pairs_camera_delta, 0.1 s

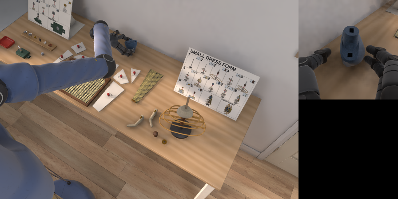R -134 -374 1748, 82 21 54, 12 84 -52, 90, tips 0 -57 177, 15 56 178, -15 56 178. Base. Camera 2087, 0 -53 -85

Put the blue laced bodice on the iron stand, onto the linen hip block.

position x=+0 y=+0 z=+0 grip=-7 thumb thumb_x=+0 thumb_y=+3 thumb_z=+0 index index_x=+0 index_y=-5 index_z=+0 middle middle_x=+0 middle_y=-5 middle_z=+0
